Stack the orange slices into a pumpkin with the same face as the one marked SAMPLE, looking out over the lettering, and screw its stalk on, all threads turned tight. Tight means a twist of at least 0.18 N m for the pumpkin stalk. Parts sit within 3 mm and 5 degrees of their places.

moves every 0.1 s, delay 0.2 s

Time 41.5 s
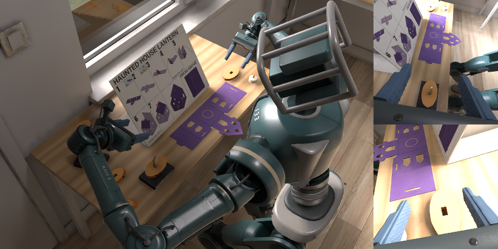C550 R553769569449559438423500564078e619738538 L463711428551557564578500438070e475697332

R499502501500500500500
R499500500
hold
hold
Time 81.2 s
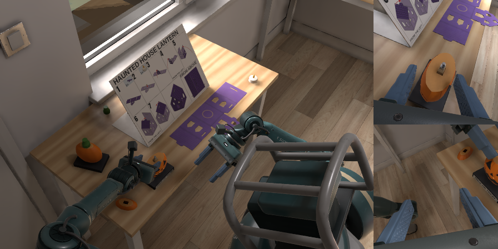C550 R513748412433558454443500582069e615751422 L469757430528563573593501463057e431686328

L485500490496472501500e493527489
L484499488495468500500e497516497
L485500484494465499500e501508506
L485500481494463498500e504503513
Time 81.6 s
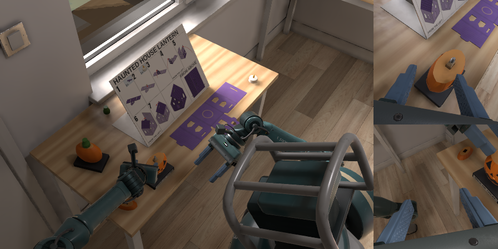C550 R513748412433558454443500582069e614751422 L465757426504568574600500495057e428697323

L486501480493463498500e506500518
L486501479493463497500e508498521
L487503478494463495500e509499521
L488504478495463494500e508499518
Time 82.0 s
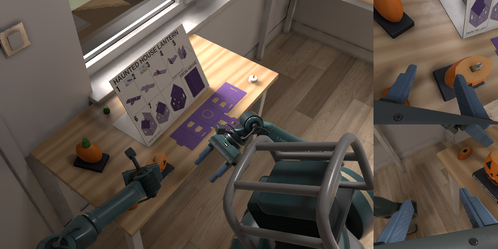C550 R513748412433558454443500582069e615750422 L459757418470575559589500545057e430697330

L489508478495463494500
L490517479496464494500
L492527480496467494500
L494527485497475495500
